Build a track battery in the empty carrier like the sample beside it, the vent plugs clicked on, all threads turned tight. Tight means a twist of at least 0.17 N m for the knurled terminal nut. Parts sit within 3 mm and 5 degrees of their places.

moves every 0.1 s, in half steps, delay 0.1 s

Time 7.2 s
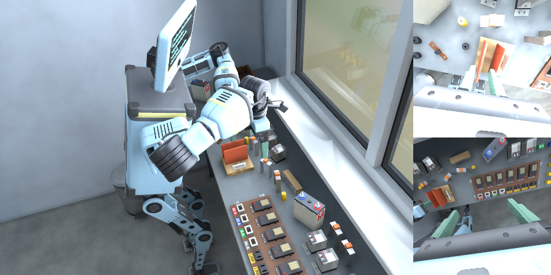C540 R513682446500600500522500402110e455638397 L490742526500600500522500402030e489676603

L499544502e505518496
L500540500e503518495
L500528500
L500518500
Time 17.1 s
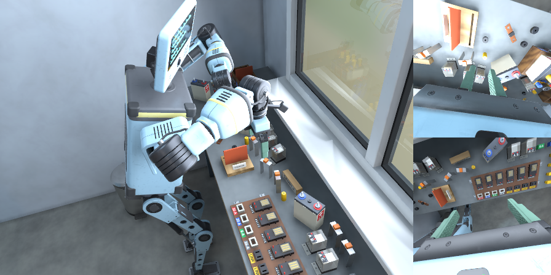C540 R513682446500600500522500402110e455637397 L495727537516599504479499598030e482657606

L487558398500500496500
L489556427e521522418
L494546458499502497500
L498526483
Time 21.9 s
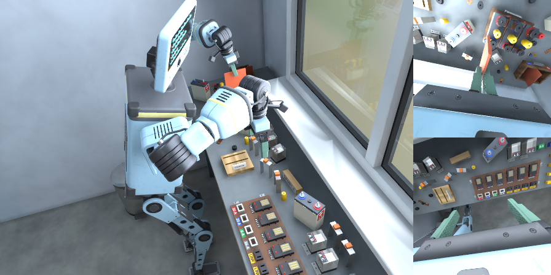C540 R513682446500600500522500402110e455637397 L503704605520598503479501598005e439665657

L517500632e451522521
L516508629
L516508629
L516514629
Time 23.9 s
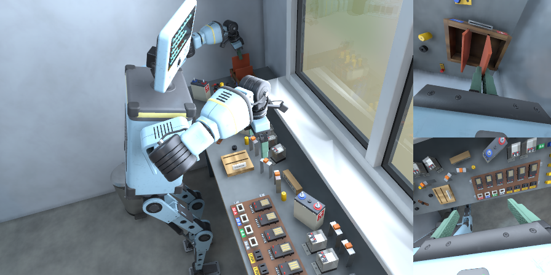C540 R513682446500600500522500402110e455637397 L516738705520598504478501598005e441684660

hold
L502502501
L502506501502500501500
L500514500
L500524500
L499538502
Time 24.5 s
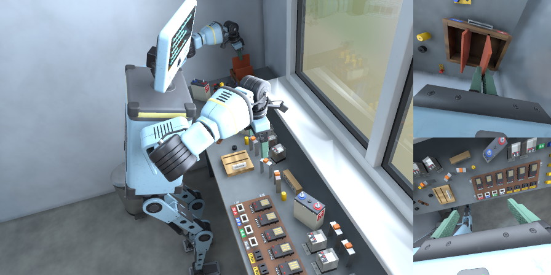C540 R513682446500600500522500402110e455637397 L517740705520598504478500598005e441685660

L500548500
L500548500
L501542498
L501528498
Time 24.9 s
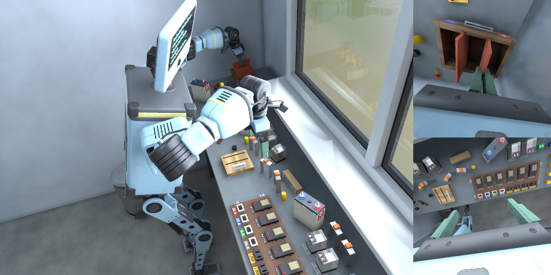C540 R513682447500600500522500402110e455637397 L516750705520598504478500598005e442690660

L501514498
L501506498
hold
hold
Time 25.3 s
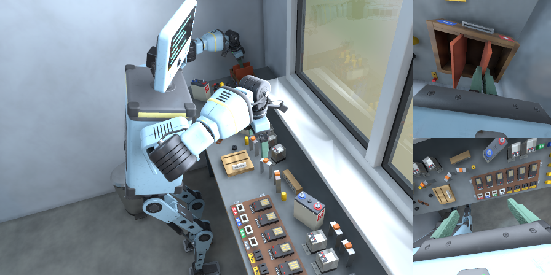C540 R513682446500600500522500402110e455637397 L516753705520598505479500598005e442690660

L500502500499500502510
L500502500499500502508
hold
L500500500
hold
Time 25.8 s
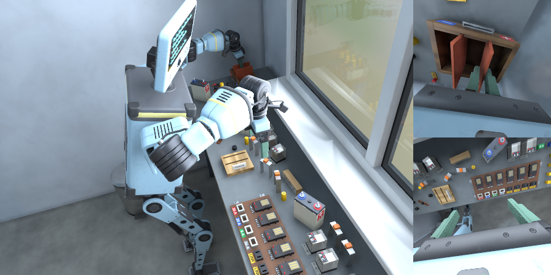C540 R513682446500600500522500402110e455637397 L517753705519598504479500598013e443691659

hold
hold
R501518494 L500486500
R504540484 L503468499
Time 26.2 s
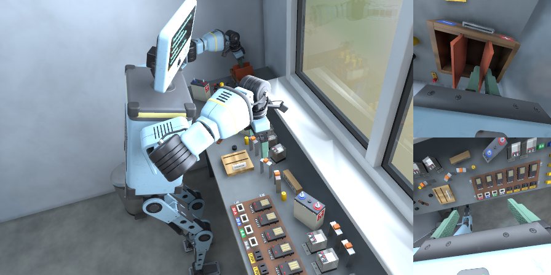C540 R513682446500600500522500402110e455638396 L517753705519598504479500598013e443690659

R508570470 L502440497
R511596460 L500414488
R512612459 L497394477
R511618460 L496388466499500502540
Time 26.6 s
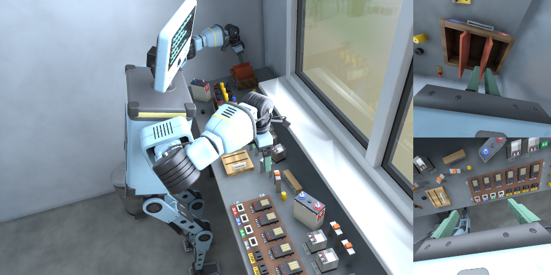C540 R515699440499600501522501402110e456651388 L517738703519598504479500598013e440683660

R511616465 L496392447499502502540e470452504
R510608471 L494404425502504501540
R506580481500500500500 L489422406502512501540
R503548490 L490438393503522502529
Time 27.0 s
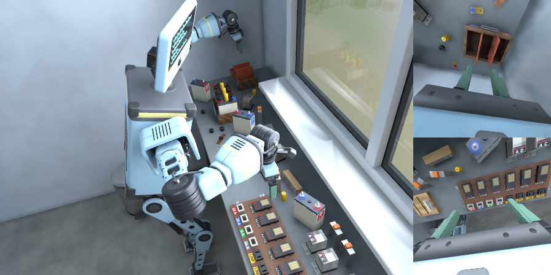C540 R517723432499600501522501402110e458666383 L515716690519598505481498598053e432675662

R500522496 L488456383507538504500
R501506498 L488472376508556507500
L488486371509576508500
R500500500 L490494368511588509500e503488499
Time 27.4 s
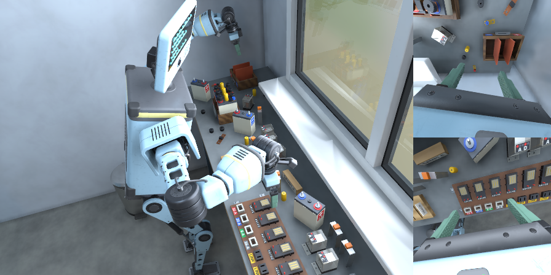C540 R517728431499600501522501402110e458667382 L512707665517598505514492599076e428674663

L488504367513594510500e510486494
L488510367513596510500
L489516370511596509500
L490520368509596508500
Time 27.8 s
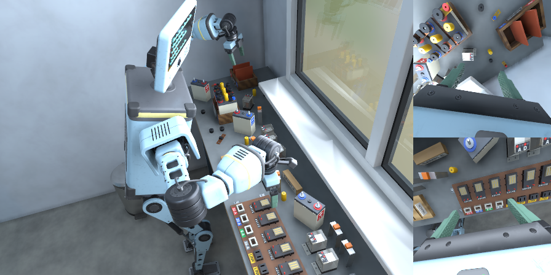C540 R517728431499600501522501402110e458667382 L509707640515599505568486572076e430671662

L489524370509594508500e544490484
L487526369509594508500e555488476
L488528371509594508500e563488469
L488532371508596507500e569492463
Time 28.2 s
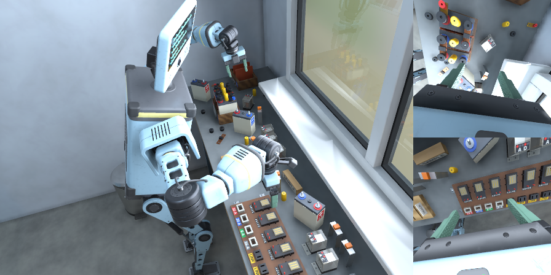C540 R517728431499600501522501402110e458667382 L506712609512599504599488500076e444669656

L487534373507594508500e576494456
L488536376507592508500e579500450
L488540376506594506500e583506439
L488538376506594506500e582502429
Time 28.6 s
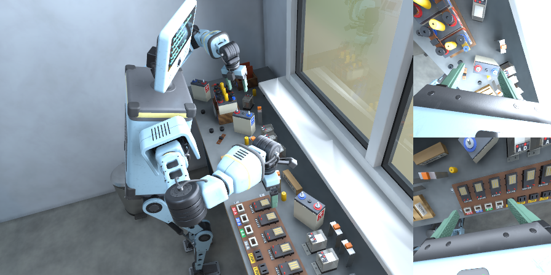C540 R517728432499600501522501402110e458667382 L504719585509600503581495442076e457668648

L488540376506594506500
L490544377504594505500
L489546378503594506500
L489546378503594506500
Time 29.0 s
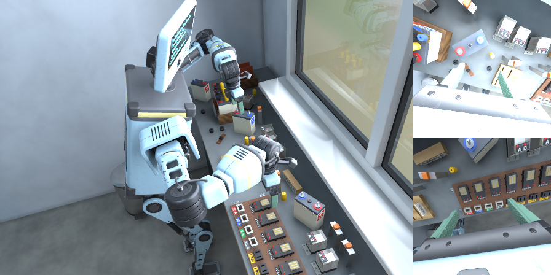C540 R517728431499600501522501402110e458667382 L500729555506600502515501401076e478672626

L489548378502594504500e557526399
L488550380501594503500e548528396
L488554383501594505500e539536391
L489554386501592505500e530540391
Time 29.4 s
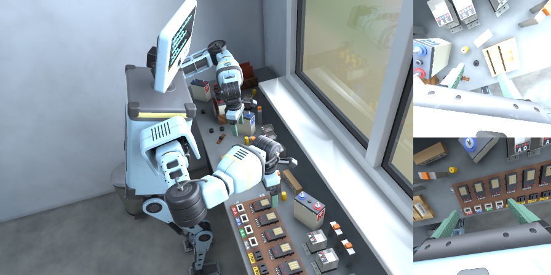C540 R517728431499600501522501402110e458667382 L497740528503600500447502415076e489679602

L489558390501592503500e521542395
L491560403499584502500e511542407
L494546430499562502500
L498532460499540502500
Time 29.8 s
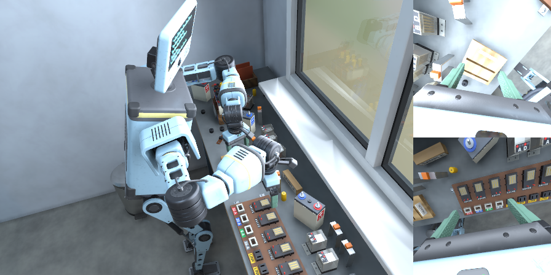C540 R517728431499600501522501402110e458667382 L495752506500600500407500464076e492687581

L500516484498518499500
L500506496498506499500
hold
hold
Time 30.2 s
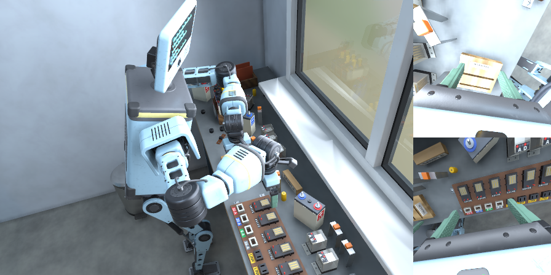C540 R517728432499600501522501402110e458667382 L495755502500600499403500477076e492689579

hold
L502506501
L501516503
L499532502500502500500
L499542502500504500500
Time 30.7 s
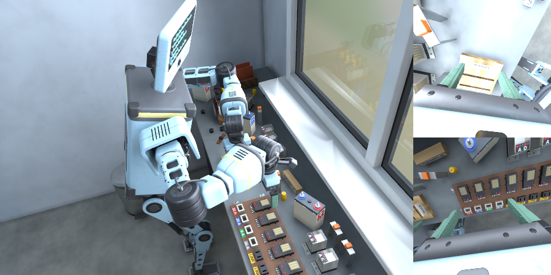C540 R517728431499600501522501402110e458667382 L495757503500600499403500477076e492689579

L500542500
L500536500
L500528500
L500516500
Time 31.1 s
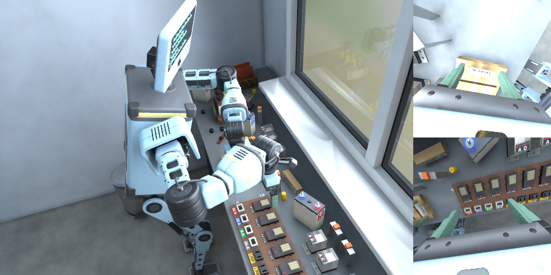C540 R517728432499600501522501402110e458667382 L495765503500600499402500479076e492694579

L500506500
hold
hold
L500500500502500501460
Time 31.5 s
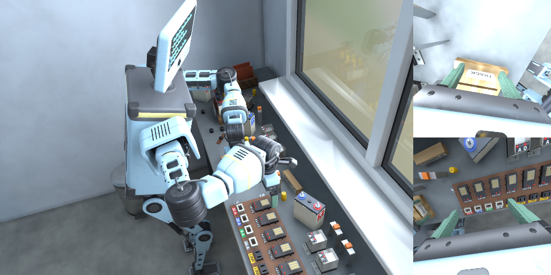C540 R517728431499600501522501402110e458667382 L495767503500600499402500478076e492695579

L500500500502500501460
L500500500500500500460
L500500500498500499460
L500500500500500500490
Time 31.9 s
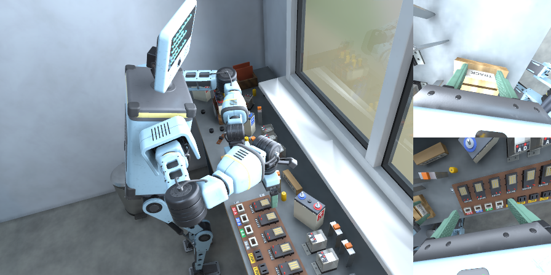C540 R517728431499600501522501402110e458667382 L495767503500600500402500478063e492695578

L500500500500500500490
L500500500500500500490
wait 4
L500486500
L502468501500498500500
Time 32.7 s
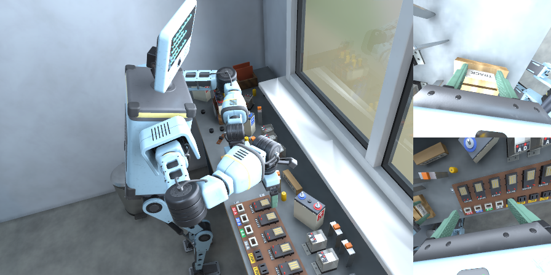C540 R517728431499600501522501402110e458667382 L495767503500600500402500478063e492695578

L501444503500494500500
L500424509500484500500
L499412530500462500500
L501408551500438500500
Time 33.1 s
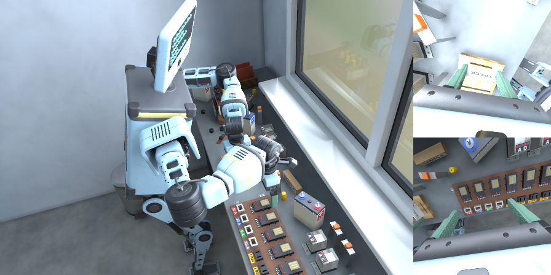C540 R517728431499600501522501402110e458667382 L495754504500600500405500469063e492686583

L501418574501420503500
L502430593501410503500
L501442607502404501500e476454603
L500452613500404500500e466456605
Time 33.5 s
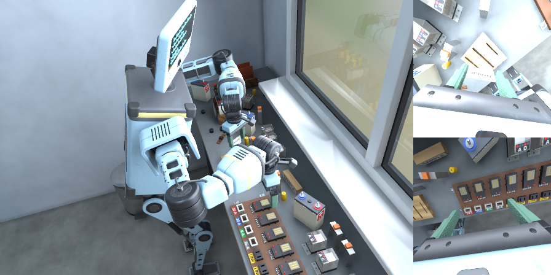C540 R517728431499600501522501402110e458667382 L495737522500600499440499420063e489676602

L500458617500404500500
L501462620501404503500
L501466620501402503500
L501472620502404501500e430478598
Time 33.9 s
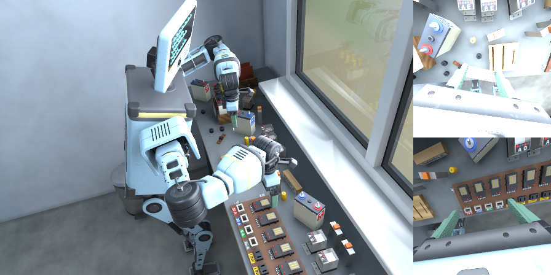C540 R517728432499600501522501402110e458667382 L495728547500600499508499400063e478670626

L501476620502404501500e423482594
L502478621500404500500e417490589
L501482623500404500500e412496581
L501480625503404499500
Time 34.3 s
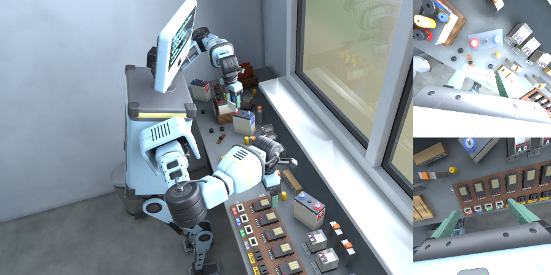C540 R517728432499600501522501402110e458667382 L496723573500600499572499430063e460668645

L501484625502404501500
L501492623502404501500
L502492621500406500500
L502494621500406500500e425512535
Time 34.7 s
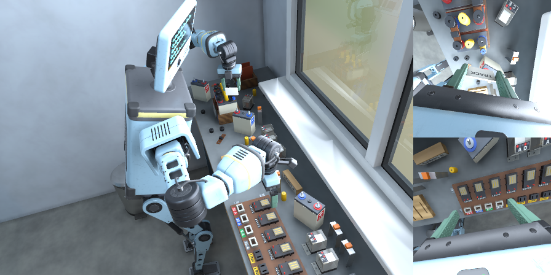C540 R517728432499600501522501402110e458667382 L496719600500600500600500496063e441671658

L501498623502404501500e434512527
L501500623503404499500e439516523
L501506623503406499500e445520519
L501508625500404500500e453518514
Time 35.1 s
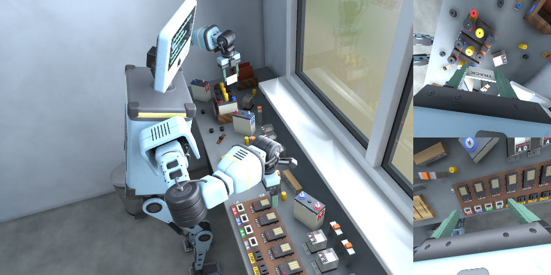C540 R517728431499600501522501402110e458667382 L497719627500600500578500563063e428674663

L501514623500404500500e465516510
L502518621502408501500
L502528618502414501500
L502536618503424499500
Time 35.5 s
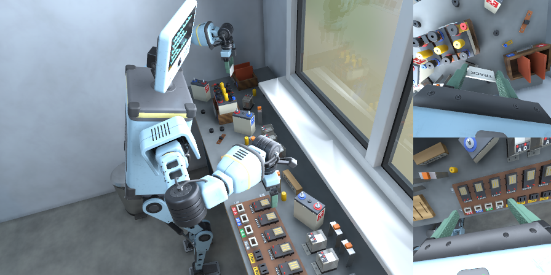C540 R517728431499600501522501402110e458667382 L497722653500600499518501598063e421678665

L503544617503444499500
L503554612501464498500
L503570603501482498500e514510499
L503584592502494501500
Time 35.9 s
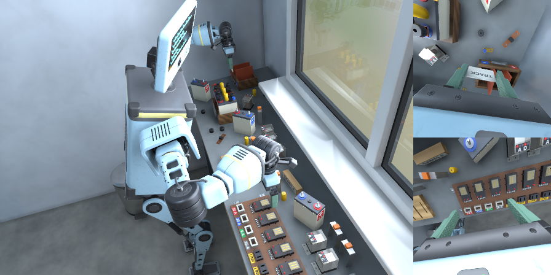C540 R517728432499600501522501402110e458667382 L498733678500600499479501598063e422681665

L505596572503500499500
L505600551
L503578531501502498500
L503552515
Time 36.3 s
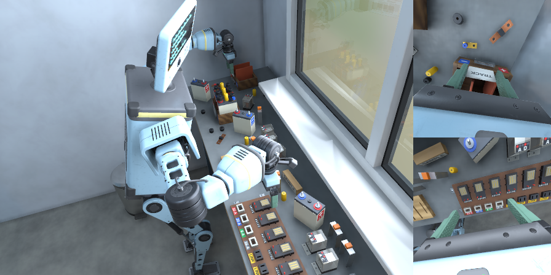C540 R517728432499600501522501402110e458667382 L498753693500600500477500597063e428686664

L504524505
L503510499
hold
hold
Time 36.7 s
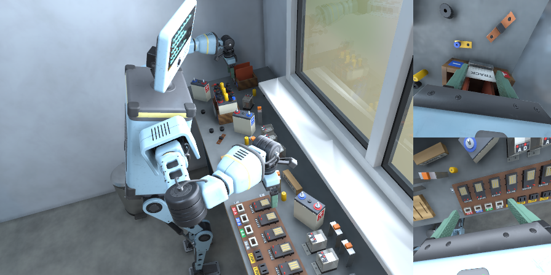C540 R517728431499600501522501402110e458667382 L498758694500600500478500598063e429688664

hold
L501502498
L501506498
L503510499500502500500
L502514501
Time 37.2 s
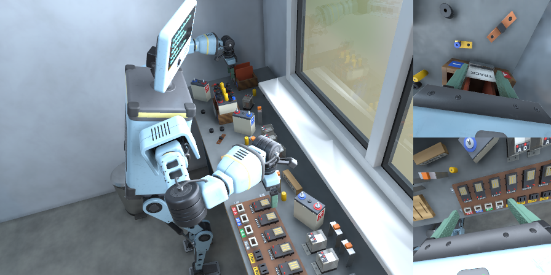C540 R517728431499600501522501402110e458667382 L499758694500600500478500598063e429688664

L500514500
L500510500
L501506498
L501506498
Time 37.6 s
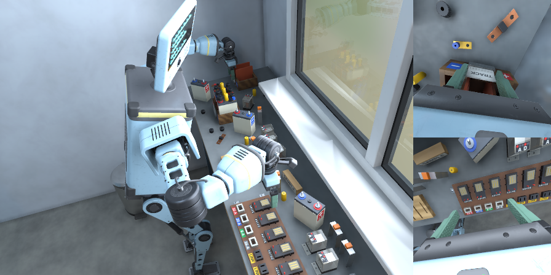C540 R517728432499600501522501402110e458667382 L499761694500600500479500598063e429689664

L500504500
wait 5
L500500500
L499496502
hold
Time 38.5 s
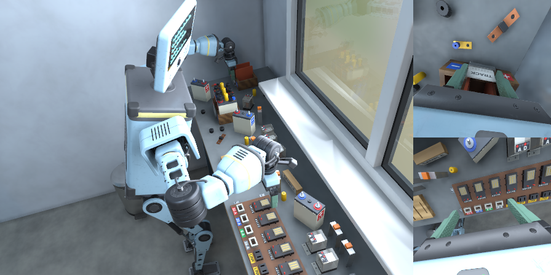C540 R517728431499600501522501402110e458667382 L499761694500600500479500598063e429689664

L499496502
L499500502
L499502502
L500506500
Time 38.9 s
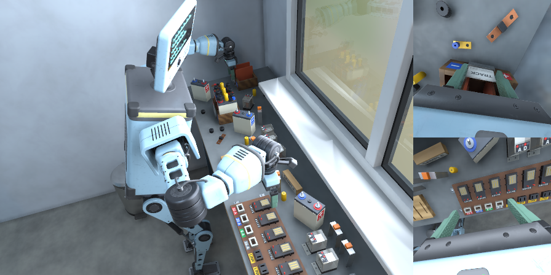C540 R517728431499600501522501402110e458667382 L499761694500600500479500598063e429689664

L500506500
hold
L500504500
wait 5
L500500500
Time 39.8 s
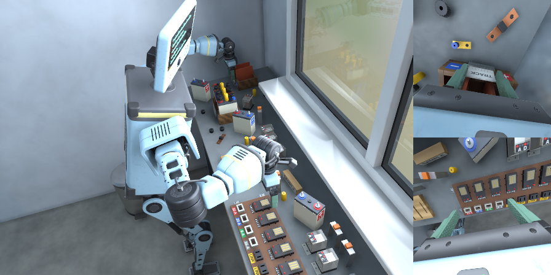C540 R517728431499600501522501402110e458667382 L499761694500600500479500598063e429689664

L501498498
L501496498
L501496498
L499500497
L501504498
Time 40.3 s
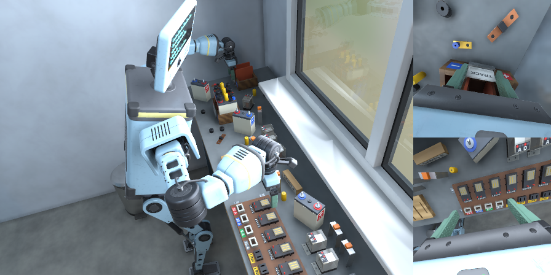C540 R517728431499600501522501402110e458667382 L499761694500600500479500598063e429689664

L500506500
L500506500
hold
hold
hold
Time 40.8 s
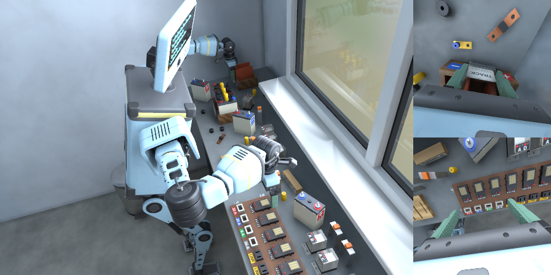C540 R517728431499600501522501402110e458667382 L499761694501600500479501598063e429689664

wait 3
L500502500
L499498502
L499496502
L499496502
L499500502
L501504503
L502506501
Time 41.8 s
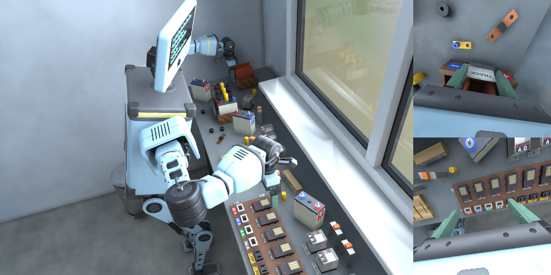C540 R517728431499600501522501402110e458667382 L499761694500600500479500598063e429689664

hold
L500502500
L498502499
hold
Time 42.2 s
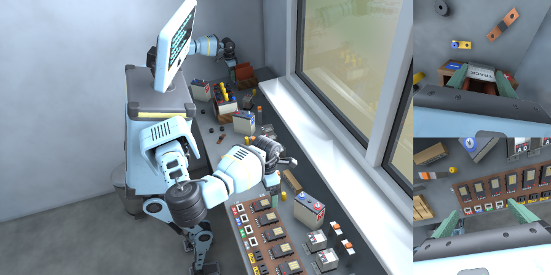C540 R517728432499600501522501402110e458667382 L499762694500600500479500598063e430689664

hold
L500504500
L500508500
L500512500
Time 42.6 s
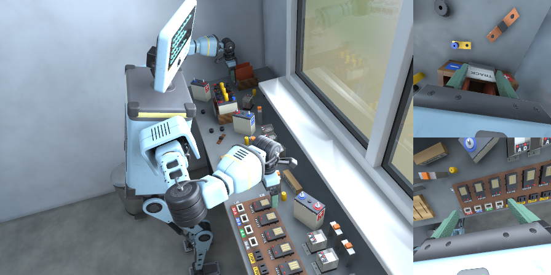C540 R517728431499600501522501402110e458667382 L499762694501600500479500598063e430689664

L500514500
L500514500
L500510500500500500510
L500504500500500500509
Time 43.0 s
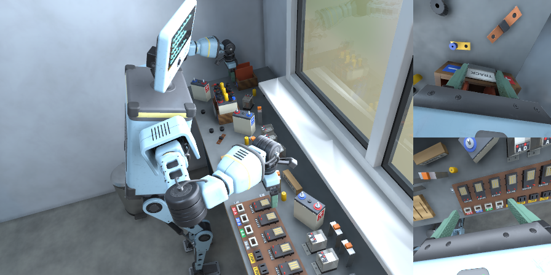C540 R517728432499600501522501402110e458667382 L499765694500600500479500598063e430690664

hold
hold
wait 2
L500488500
L497472498499498502500
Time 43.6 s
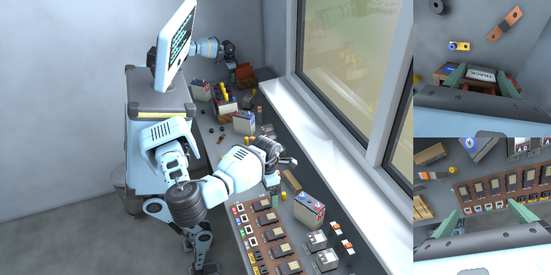C540 R517728432499600501522501402110e458667382 L499765694500600500479500598072e430690664

L484448491496490502500
L468430479493482505500
L442424465488472509500
L419430452485462514538
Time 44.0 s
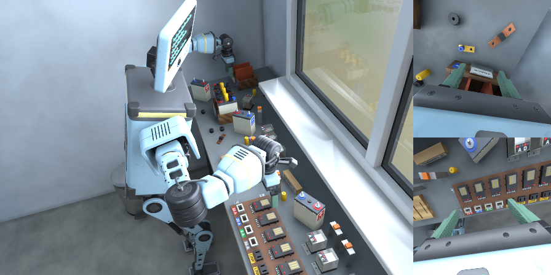C540 R517728432499600501522501402110e458667382 L494753691498600496470503595072e425687665

L405440444483458518500
L398448437482456520500
L394456435484456521500
L394464435485458522500
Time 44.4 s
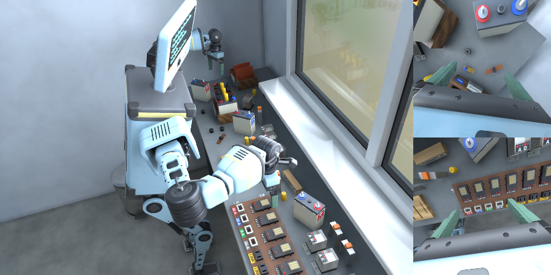C540 R517728432499600501522501402110e458667382 L470739677488597481438508578110e403687666

L398476437486460524500
L406490442489462524500e431524484
L432502457492472518500e451524486
L459508472493482512500e471516490
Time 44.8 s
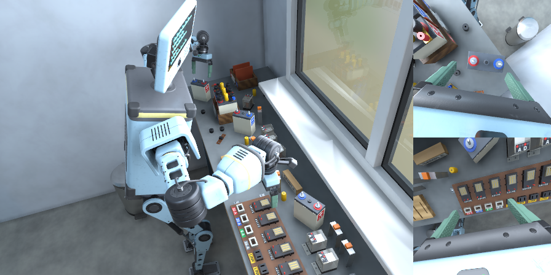C540 R517728432499600501522501402110e458668382 L451736666480593470419501558110e387692664

L482506487e488506493
hold
hold
hold
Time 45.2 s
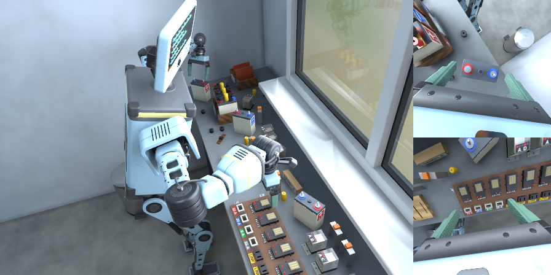C540 R517728431499600501522501402110e458667382 L449737664479592468417500556110e386693663

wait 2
L501504498500498500500
L499514497
L499528497
L500540500
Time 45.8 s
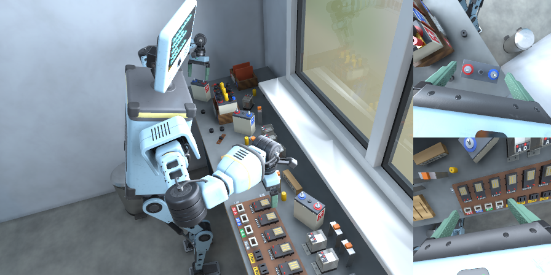C540 R517728431499600501522501402110e458667382 L449738664479592467416500555110e385693663

L500546500
L500546500
L500542500
L500530500
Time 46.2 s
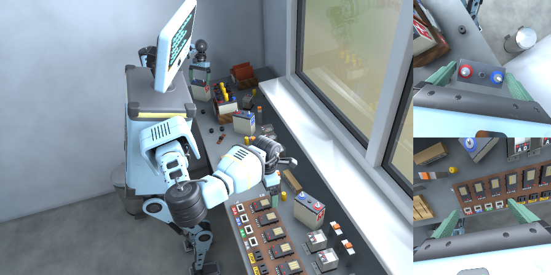C540 R517728432499600501522501402110e458667382 L449749664479592467416500555110e386693663

L500520500
hold
L500502500
L500500500500500500460
